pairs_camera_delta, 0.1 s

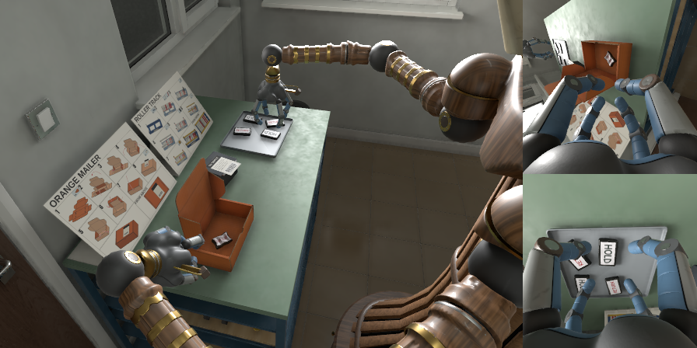R 48 -246 1552, 2 75 66, -91 29 -30, 95, tips 0 -58 179, 57 0 179, 0 57 179, -58 0 179. L -194 201 916, 22 7 97, 54 82 -18, 34, tips 0 27 178, 26 0 178, 0 -27 179, -27 0 179. Base. Camera 1783, -2 -74 -67

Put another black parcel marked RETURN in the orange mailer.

R: position x=+7 y=-35 z=+40 rotation rx=+0.4 ry=+0.3 rz=+0.4 grip=+1 thumb thumb_x=+0 thumb_y=+0 thumb_z=+0 index index_x=+0 index_y=+0 index_z=+0 middle middle_x=+0 middle_y=+0 middle_z=+0 ring ring_x=+0 ring_y=+0 ring_z=+0 | L: position x=+0 y=+0 z=+0 rotation rx=+0.1 ry=+0.0 rz=+0.0 grip=+1 thumb thumb_x=+0 thumb_y=+0 thumb_z=+0 index index_x=+0 index_y=+0 index_z=+0 middle middle_x=+0 middle_y=+0 middle_z=+0 ring ring_x=+0 ring_y=+0 ring_z=+0 | base forward=+0 left=+0 turn_left=+0.0
